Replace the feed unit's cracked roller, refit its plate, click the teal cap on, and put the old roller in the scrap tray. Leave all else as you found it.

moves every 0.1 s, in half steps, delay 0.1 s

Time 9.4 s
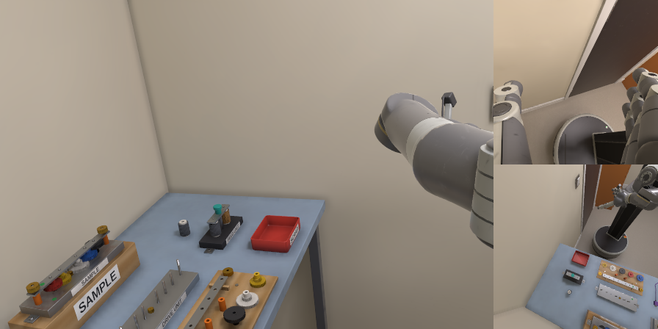C521 R605604480567555550569481430153t500408676i530590678m500590678r470590678e559552348

hold
B505500500
B517500500
B532500500
R495502505 B545500500
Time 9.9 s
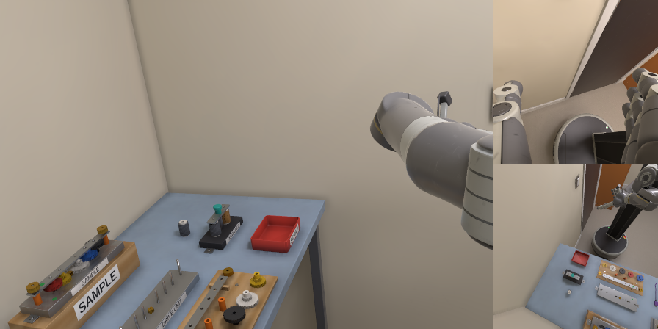C521 R602604483566556550569481430153t500408676i530590678m500590678r470590678e556552350

B552500500
B552500500
B547500500
B536500500
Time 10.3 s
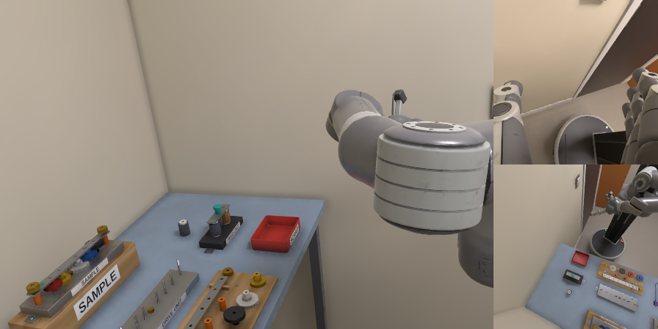C521 R583604500567555550569480430153t500408676i530590678m500590678r470590678e537552367

B521500500
hold
hold
hold
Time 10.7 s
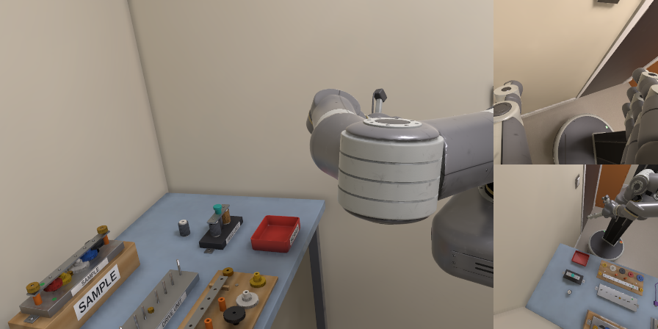C521 R579604503567555550569480430153t500408676i530590678m500590678r470590678e532552371

hold
hold
hold
hold
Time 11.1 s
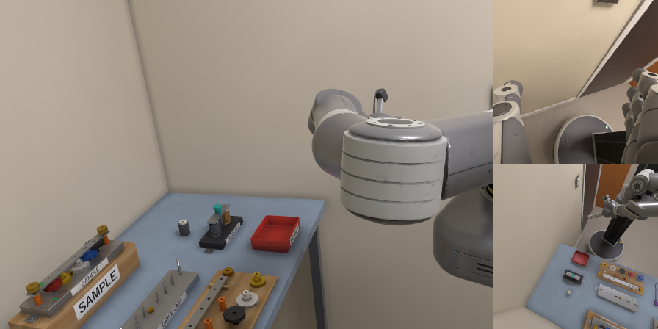C521 R579604503567555550569481430153t500408676i530590678m500590678r470590678e533552370

Ri500505498r500505498
Ri500516492r500516492
Ri500522488r500522488
Ri500522486r500522486
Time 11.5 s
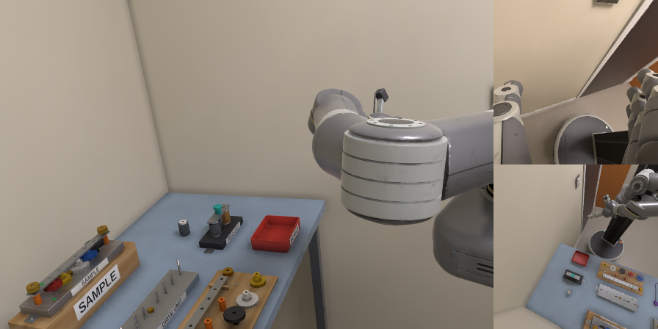C521 R579604503567555550569481430153t500408676i530604672m500590678r470604672e533552370

Ri500516489r500516489
Ri500512491r500512491
Ri500508494r500508494
Ri500505496r500505496
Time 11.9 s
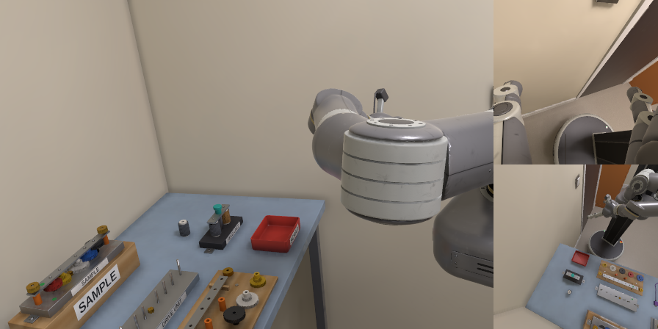C521 R579604503567555550569481430153t500407676i530621660m500590678r470621660e533552370

R498500500t500503500m500497500
R484498504t500512500m500489500
R467496509498498500500m500489500
R442496517496494501500t500510499m500490499
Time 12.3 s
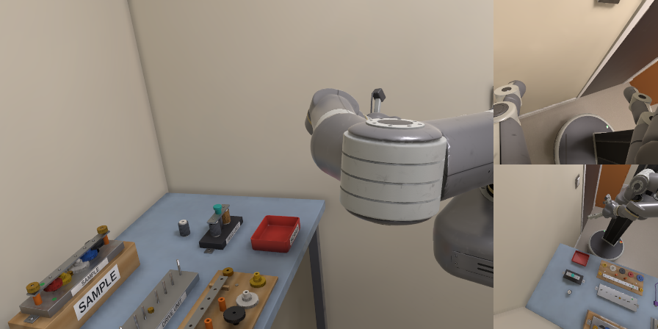C521 R576604503566556550569481430144t500415677i530624657m500582679r470624657e532552371

R421498523496490503500t500508499m500490499
R407502525494488503500t500507500m500489500
R401504528492484503500t500507500m500488500e487478522
R401506528490480504500t500507500m500488500e490468526
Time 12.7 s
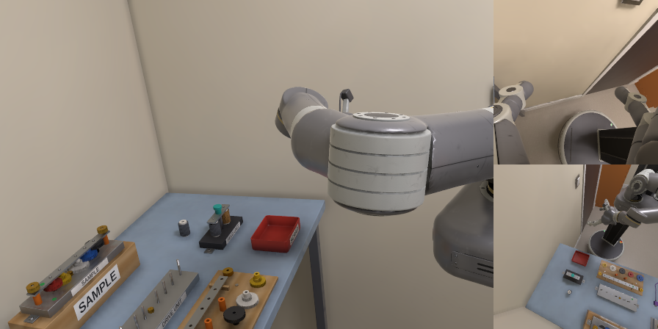C521 R556604509561559553575479438118t500426676i530624657m500567678r470624657e529549376

R401508528491478505500t500507500m500488500
R401508528489476506500t500508500m500488500
R401508528489474506500t500508499m500488500
R401510528487472506500t500509499m500488500
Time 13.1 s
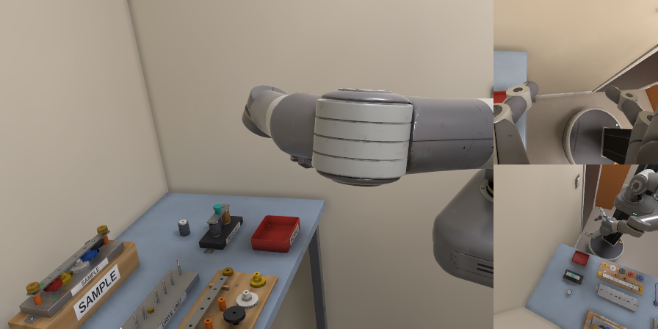C521 R533606516549565558585476454095t500434676i530624657m500552678r470624657e526544382

R403512527487470508500t500509500m500488500
R403512527487468508500t500510500m500490500
R403512527485468508500t500510500m500495500
R405514527485468508500t500510500m500496500
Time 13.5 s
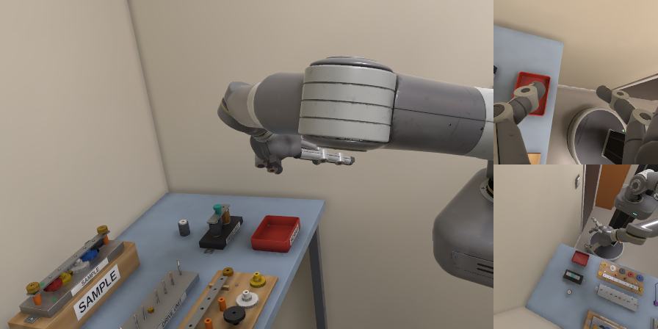C521 R514609521535572560594476473074t500443676i530624657m500541678r470624657e525538388

R407518529485466508500t500512500m500498500
R411518526485466508500t500512500
R415518525485466508500t500508499i500498502m500485497r500498502
R417520525485466508500t500502500i500500499m500499500r500500499
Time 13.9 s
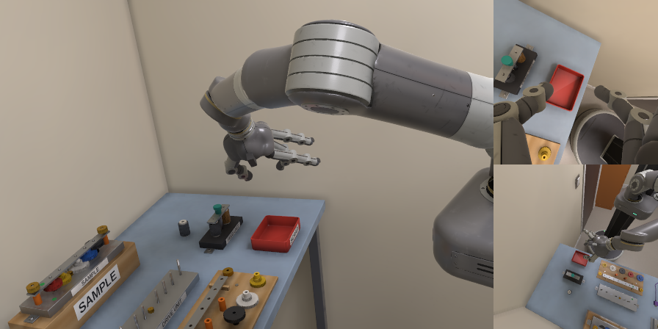C521 R491613528515581557598480503055t500457676i530624657m500535678r470624657e523527404

R419522525485466508500t500506499i500499500m500494499r500499500
R423528524483466509500t500502500i500501499m500507501r500501499
R428532521483466509500i500503497r500503497
R434536520485468508500i500503497r500503497
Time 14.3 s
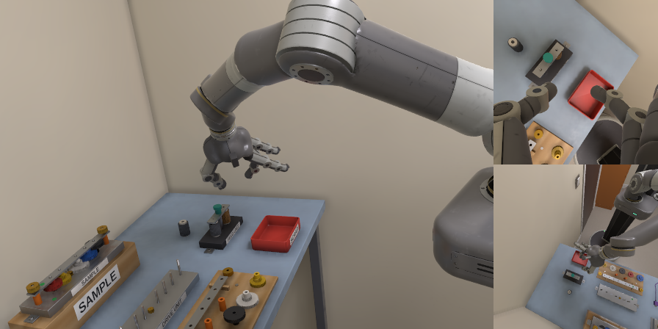C521 R474619533498588548595486529053t500460675i530621660m500536678r470621660e522521421

R442542519485468508500i500505496r500505496
R461540512489474508500i500503497r500503497
R483530507493484505500
R494520501494490503500i500505496r500505496
